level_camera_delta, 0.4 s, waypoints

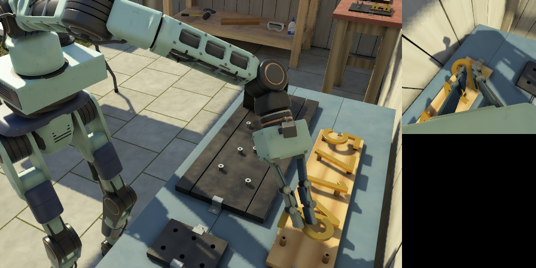R 199 544 464, 25 72 -65, -94 1 -34, 16. Base. Camera 633, 0 60 80, 100 0 0

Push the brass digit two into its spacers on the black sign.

R491495658500501501484 B500500500
